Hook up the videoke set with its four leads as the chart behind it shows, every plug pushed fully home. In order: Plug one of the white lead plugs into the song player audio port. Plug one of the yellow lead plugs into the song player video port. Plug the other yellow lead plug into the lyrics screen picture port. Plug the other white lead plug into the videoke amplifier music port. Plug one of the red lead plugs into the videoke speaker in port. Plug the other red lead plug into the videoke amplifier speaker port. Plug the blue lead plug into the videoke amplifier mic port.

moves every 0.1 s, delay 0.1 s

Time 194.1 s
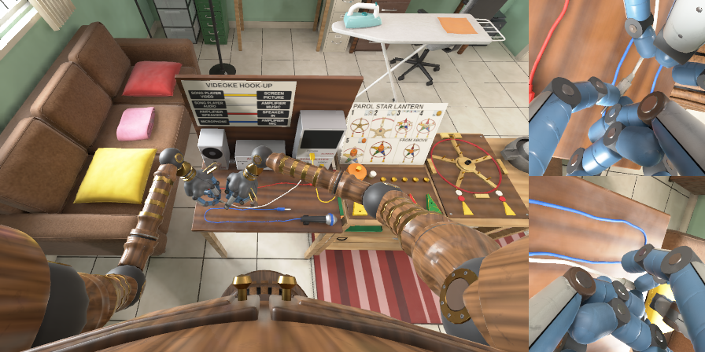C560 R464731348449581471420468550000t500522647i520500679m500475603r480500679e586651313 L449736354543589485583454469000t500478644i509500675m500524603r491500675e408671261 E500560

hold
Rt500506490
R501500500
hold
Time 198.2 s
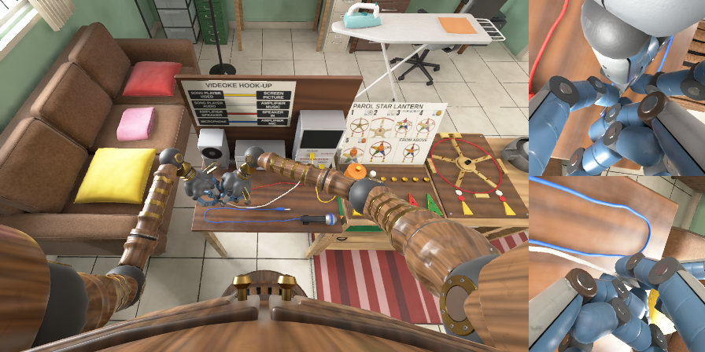C560 R458738352450581471419467548000t500522645i511500680m500476603r489501679e576650317 L449736354543589485583454469000t500478646i510499674m500524604r490499674e407671261 E500560

Ri497499498r503498499 Li508500503r492500503
Ri496499497r504498498 Li505501503r495501503
Rt500506493i494499496r506499497 Lt500494492i502501503r498501503
Ri493500496r508500496 Lt500494493
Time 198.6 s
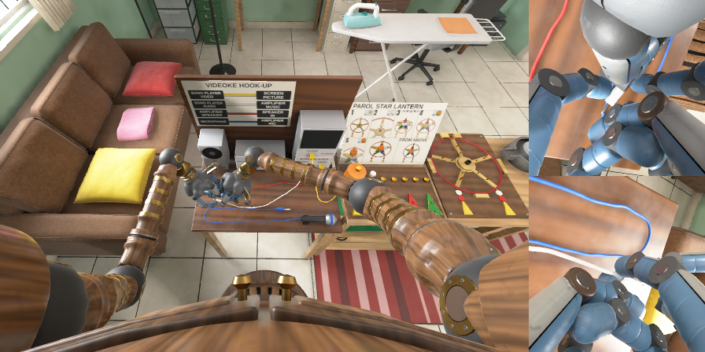C560 R457738352450582471419467548000t500522644i511499680m500476603r488499680e576650317 L449736354543589485583454469000t500478644i520499677m500524603r480499677e407671261 E500560

Rt500506494i492501495r509501495 Lr501500501
Lt500494494
Lt500494494
Lt500494494
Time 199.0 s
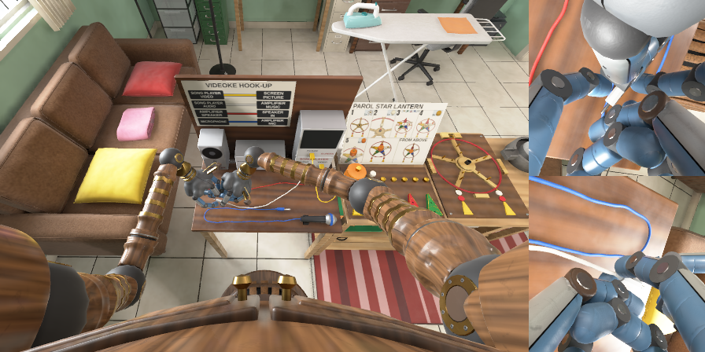C560 R458738352450582471419467548000t500522646i511500679m500476603r490500679e576650317 L449736354543589485583454469000t500478646i520500679m500525603r480500679e407671261 E500560

hold
Lt500494490
L502499499
hold
Lt500494492
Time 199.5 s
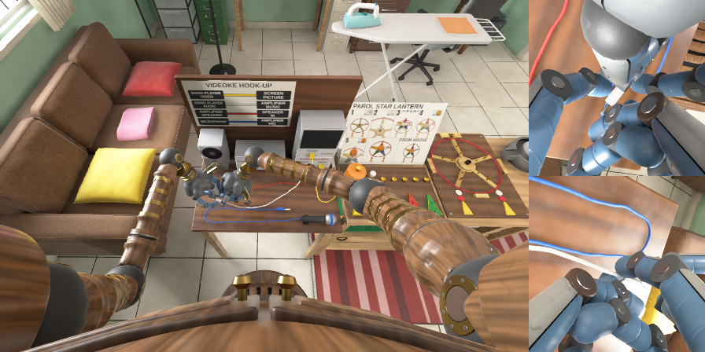C560 R458738352450582471419467548000t500522647i511500679m500476603r490500679e576650317 L449736354543589485583454469000t500478645i520500679m500524603r480500679e407671261 E500560

hold
Lt500494493
Lt500494494
L495493501t500494494
L484484505
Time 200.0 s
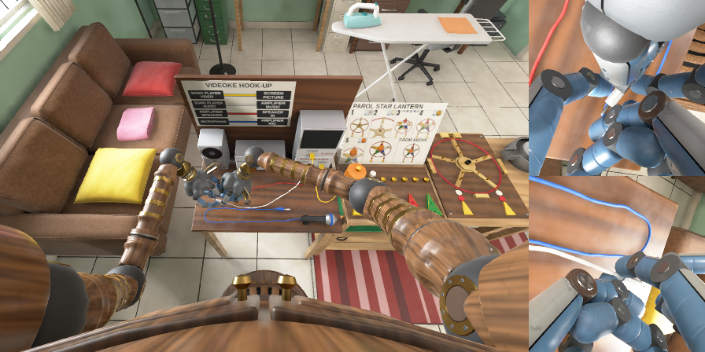C560 R457738352450582471419467548000t500522646i511500679m500476603r490500679e576650317 L449735354543589485583454469000t500478647i520500679m500525603r480500679e407671261 E500560

R506497503502503499500 L476482511500496500500
R515493509506510498500 L476489516500491500500t500494490
R521490513508515497500 L480496519500487500500
R523489514508516496500e527502489 L482499520500485501500m500501507e492496508
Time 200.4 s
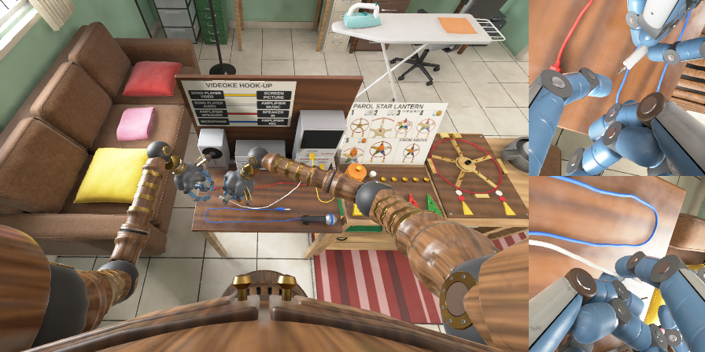C560 R463736356449585484425466556000t500522647i511500679m500476603r490500679e584652312 L439730362545589490586454479000t500478645i520500679m500524603r480500679e403669264 E500560

R522490514508515495500 L483503520501485501500t500494492e493496507
R521490515508515495500 L482507521501485500500
R521490515507515494500 L484516520501487500500t500494493
R521491515507516494500 L488528518501491500500t500494494
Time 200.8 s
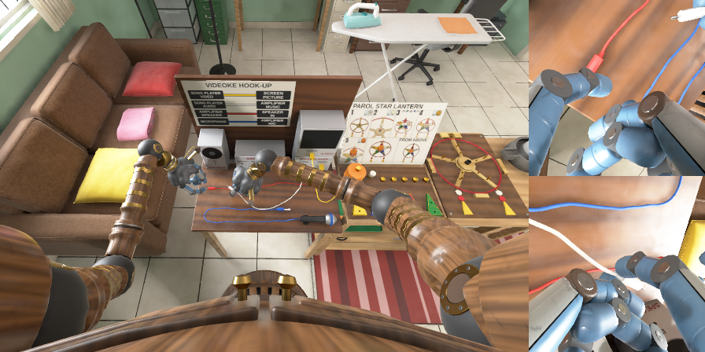C560 R471732363454589503435464567000t500522646i511500679m500476603r490500679e591652309 L431732371546589498589454497000t500478645i520500679m500524603r480500679e400667267 E500560

R521491516507516493500 L493527512501495500500
R521491516506515492500 L497513504501498501500
R521490515506515492500
R521491514506516492500 Lt500494490
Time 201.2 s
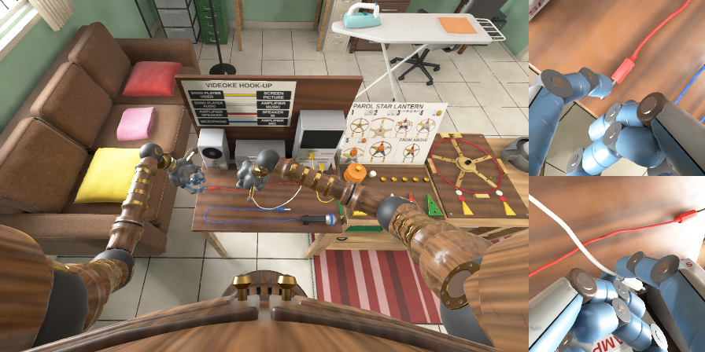C560 R482728372468592523451463579000t500522646i511500679m500476603r490500679e595655303 L428741375546589501589454502000t500478647i520500679m500524604r480500679e400666270 E500560

R523494513505516492500
R526499512504517492500e496503498
R530507508503517494500e500505492
R534515502502516496500e504509483
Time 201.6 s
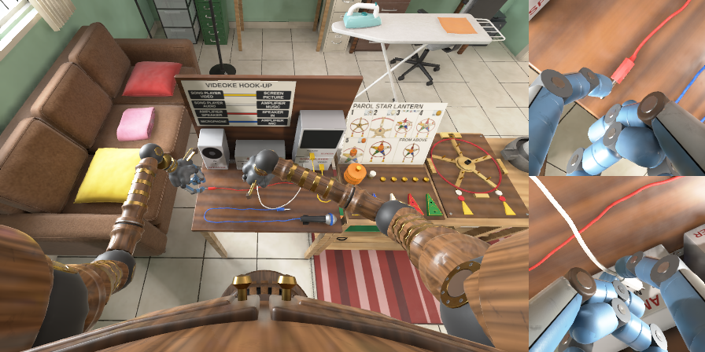C560 R494727378484593535468462587000t500522646i511500679m500476603r490500679e595657300 L428741375545589502589455502000t500478645i520500679m500524603r480500679e400667270 E500560

R536520498502514498500 Lt500494493
R536521497502513499500 Lt500494494
R532519501501513499500
R526513510500513499500 Lt500494493
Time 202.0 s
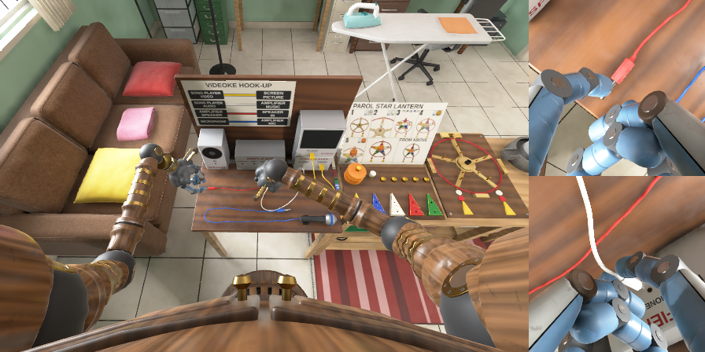C560 R508735378493592539484461591000t500522646i511500679m500476603r490500679e597661292 L428741375545589502589455502000t500478647i520500679m500524603r480500679e400667270 E500560

R520507517500513499500
R515503519500512499500e491499508 Lt500494490
R510501515501509500500
R505499506501504500500
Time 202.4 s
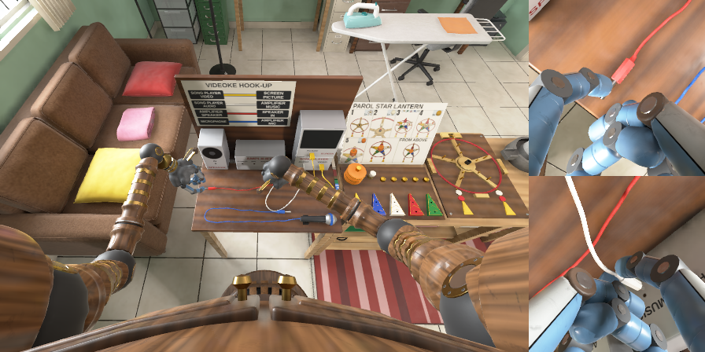C560 R517739386501592539503461592000t500522647i511500679m500476603r490500679e594662290 L428741375545589502589455502000t500478645i520500679m500524603r480500679e400667270 E500560

R502499500
Lt500494493
hold
R502500500 Lt500494494
